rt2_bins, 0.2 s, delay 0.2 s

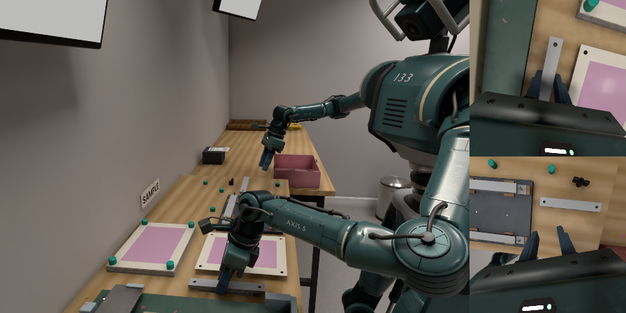R 446 -299 112, 32 11 -94, 31 -95 0, 36. L 517 264 17, 36 0 -93, 0 -100 1, 24. Base. Camera 416 832 482, 12 -95 -28, -99 -12 0

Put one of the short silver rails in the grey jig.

0 128 128 128 128 128 128 170 127 128 141 128 128 128 228 128 128 128
